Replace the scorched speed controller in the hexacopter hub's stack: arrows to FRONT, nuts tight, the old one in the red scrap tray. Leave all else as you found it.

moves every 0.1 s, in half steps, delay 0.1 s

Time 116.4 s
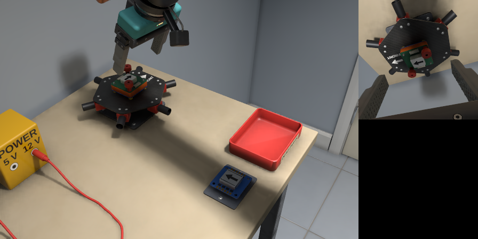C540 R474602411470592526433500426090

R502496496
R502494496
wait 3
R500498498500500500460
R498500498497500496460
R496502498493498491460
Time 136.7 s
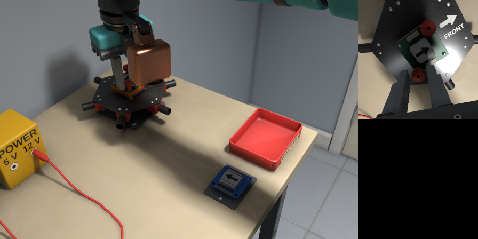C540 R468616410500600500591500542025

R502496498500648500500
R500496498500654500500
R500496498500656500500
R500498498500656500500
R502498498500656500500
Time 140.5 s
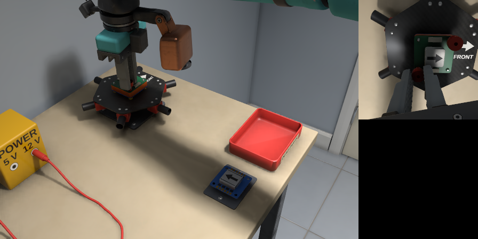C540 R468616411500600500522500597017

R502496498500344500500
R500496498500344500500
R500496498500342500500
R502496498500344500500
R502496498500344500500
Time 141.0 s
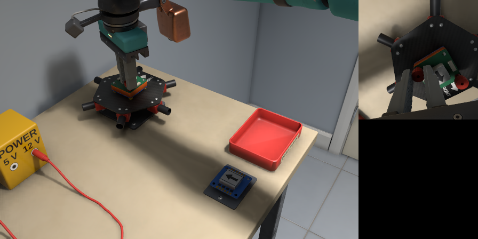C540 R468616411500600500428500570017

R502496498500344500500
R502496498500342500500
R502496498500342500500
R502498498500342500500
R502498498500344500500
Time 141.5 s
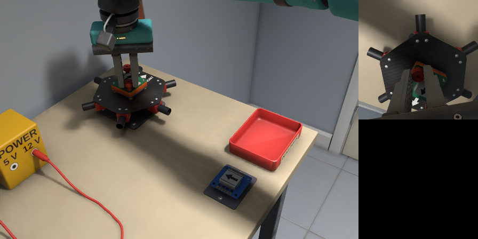C540 R468616410500600500404500474017

R502498498500344500500
R502498498500344500500
R502498498500342500500
R502498498500342500500
R502498498500342500500
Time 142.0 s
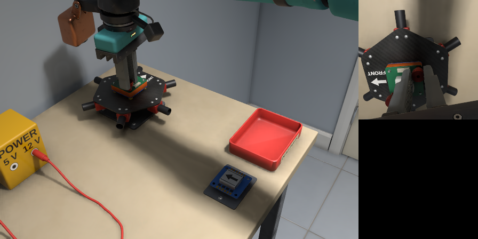C540 R468616410500600500474500404017

R502498498500344500500
R502498498500344500500
R502498498500344500500
R500498498500342500500
R500498498500342500500
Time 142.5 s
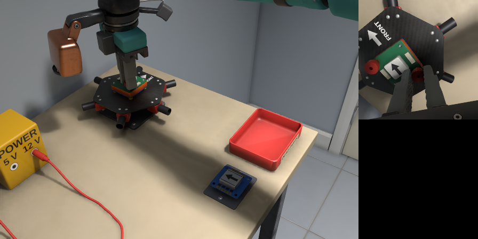C540 R468616410500600500570500428017

R500498498500342500500
R502498498500344500500
R502498498500344500500
R502498498500352500500
R502498498500390500500
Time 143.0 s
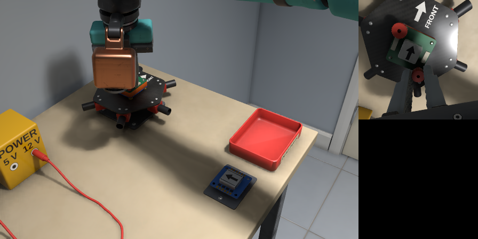C540 R468616411500600500597500523017

R502498498500434500500
hold
hold
hold
hold
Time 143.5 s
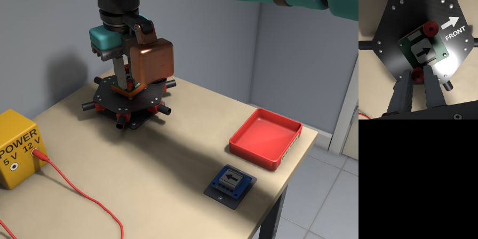C540 R468616411500600500581500558017

R500498498500502500510
R500498498500512500508
R500498498500550500500
R502498498500592500500
R502496498500626500500
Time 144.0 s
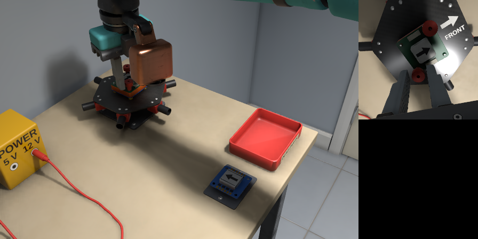C540 R468616410500600500587500549025

R502496498500644500500
R500496498500650500500
R500498498500652500500
R500498498500652500500
R502498498502652500500
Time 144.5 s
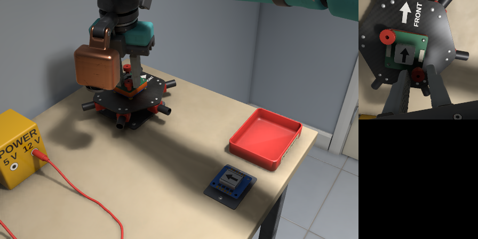C540 R468616410501600500591499458025

R502496498502652500500
R502496498502652500500
R502498498502652502500
R500498498502652502500
R502498498500654502500
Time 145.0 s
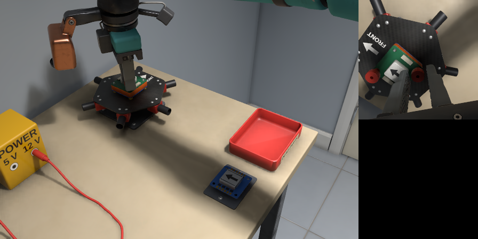C540 R468616410500600500513500401025

R500496498500654500500
R502498500500654500500
R500498500500652500500
R500498498500652500500
R500496498500652500500
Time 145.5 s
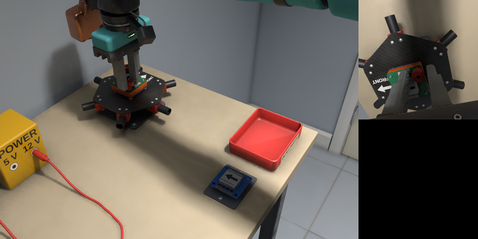C540 R468616411500600500423500436025

R500496498500652498500
R502496498500652498500
R502498498500652498500
R502498498500652500500
R500498498500652500500
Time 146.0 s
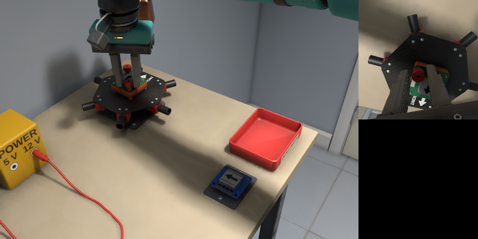C540 R468616410500600500405500531025

R500498498500652500500
R500498498500652498500
R500498498500652498500
R502496498500652498500
R502496498500646500500
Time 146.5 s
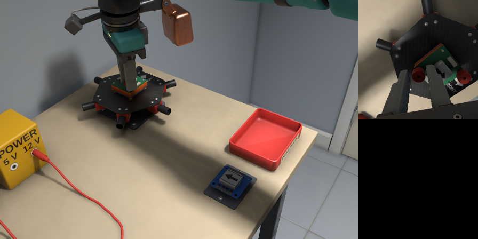C540 R468616410500600500475500597025

R502496498500608500500
R500498500500564500500
R500498500
R500498500500508500475
hold
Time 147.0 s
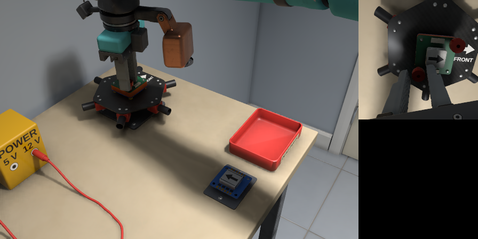C540 R468616410500600500532500595025

hold
hold
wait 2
R502498498500456500500
R502498498500410500500
R502498498500370500500
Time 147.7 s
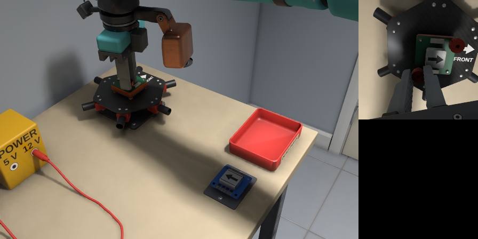C540 R468616411500600500524500597016

R502498498500354500500
R502498498500350500500
R502498498500348500500
R502498498500348500500
R502498498500348500500
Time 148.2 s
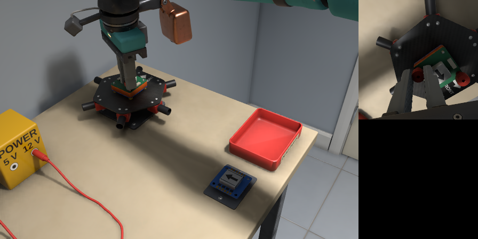C540 R468616410500600500435500576016

R502498498500348500500
R502498498500346500500
R502498498500346500500
R502498498500346500500
R502498498500348500500
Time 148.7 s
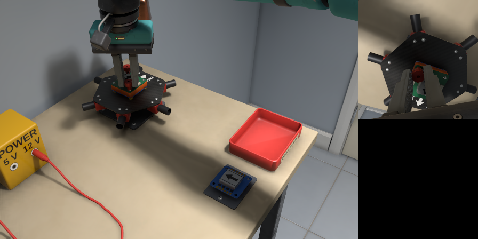C540 R468616410500600500401500485016

R502498498500348500500
R502498498500348500500
R502498498500346500500
R500498498500346500500
R500498498500346500500
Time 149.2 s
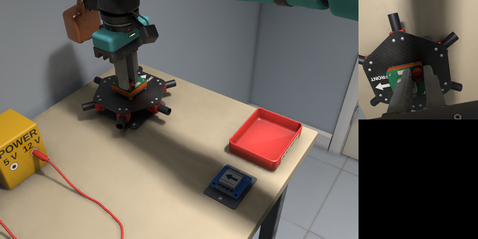C540 R468616410500600500460500408016

R500498498500346500500
R500498498500348500500
R500498498500348500500
R502498498500348500500
R502498498500346500500
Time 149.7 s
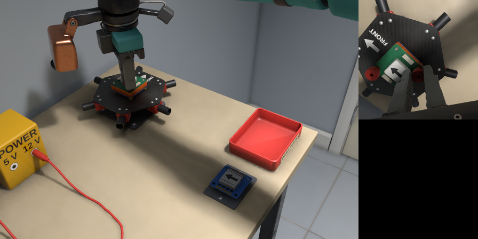C540 R468616411500600500557500418016

R502498498500346500500
R500498498500346500500
R500498498500346500500
R500498498500348500500
R500498498500354500500
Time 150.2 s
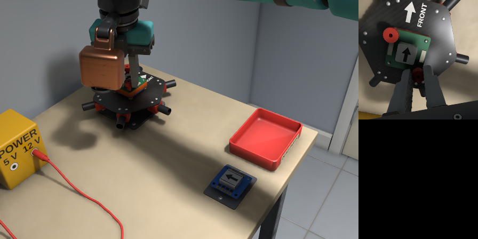C540 R468616411500600500600500505016

R502498498500392500500
R502498498500436500500
hold
hold
hold
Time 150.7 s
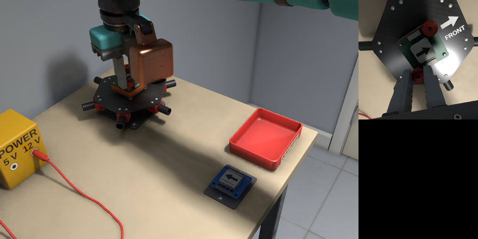C540 R468616410500600500581500558016

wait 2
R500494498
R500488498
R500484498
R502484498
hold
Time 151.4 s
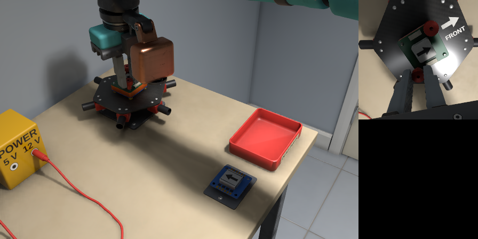C540 R468615410500600500581500558016

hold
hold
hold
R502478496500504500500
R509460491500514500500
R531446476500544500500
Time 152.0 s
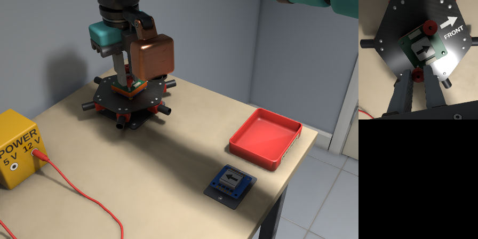C540 R468613410500600500582500558017

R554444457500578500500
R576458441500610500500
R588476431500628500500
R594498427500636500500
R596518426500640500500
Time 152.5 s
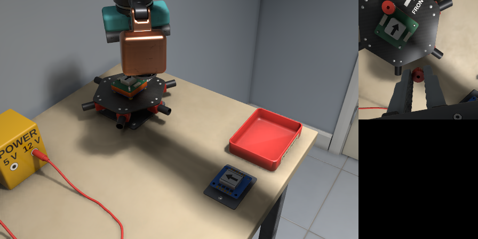C540 R479605402500600500600500504016

R592546429500636500500
R585574434500626500500
R565602448500598500500
R547618464500568500500
R527614479500538500500
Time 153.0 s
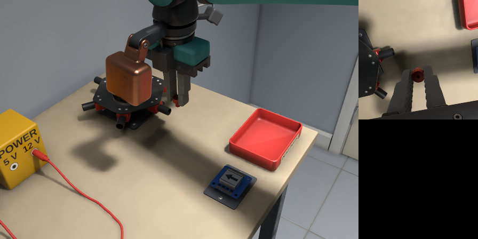C540 R495617390500600500571500429016

R513600490
R505572495
R502548496
hold
hold
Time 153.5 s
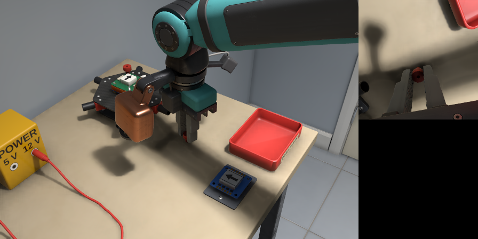C540 R498634388500600500562500422016

hold
hold
R500498500500500500512
hold
hold
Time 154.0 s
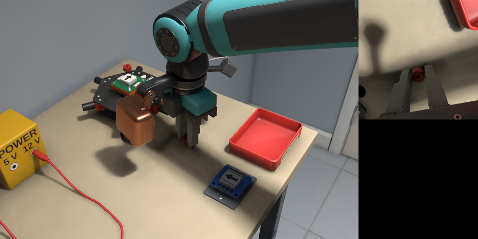C540 R498635388500600500562500422028

hold
R502494498
R502480498
R502460498
R500432500500502502500
